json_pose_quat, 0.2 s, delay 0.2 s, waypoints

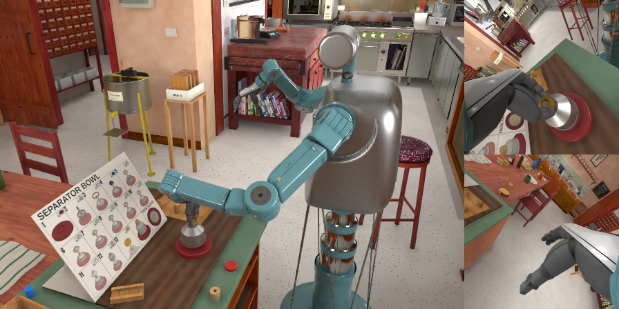R 486 -219 1130, 0 0 -100, 100 0 0, 96, tips 15 -12 123, 21 106 124, 4 106 125. L 465 373 936, 0 0 -100, -17 99 0, 27, tips 18 -24 125, 20 -66 126, 4 -66 125. Base. Camera -87 1302 1697, 36 -83 -44, -92 -39 -1
{"right": {"position": [0.486, -0.219, 1.130], "rotation": [0.000, -0.706, -0.708, 0.001], "gripper": 0.096, "thumb": [0.015, -0.012, 0.123], "index": [0.021, 0.106, 0.124], "middle": [0.004, 0.106, 0.125]}, "left": {"position": [0.465, 0.373, 0.936], "rotation": [0.002, -0.083, 0.997, -0.001], "gripper": 0.027, "thumb": [0.018, -0.024, 0.125], "index": [0.020, -0.066, 0.126], "middle": [0.004, -0.066, 0.125]}, "base": [0.000, 0.000, 0.000]}

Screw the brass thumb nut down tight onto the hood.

{"right": {"rotation": [0.000, -0.707, -0.707, 0.000]}, "left": {"position": [0.465, 0.372, 0.935], "rotation": [0.002, 0.040, 0.999, -0.001], "gripper": 0.012, "thumb": [0.015, -0.054, 0.115], "index": [0.020, -0.045, 0.119], "middle": [0.005, -0.057, 0.122]}}
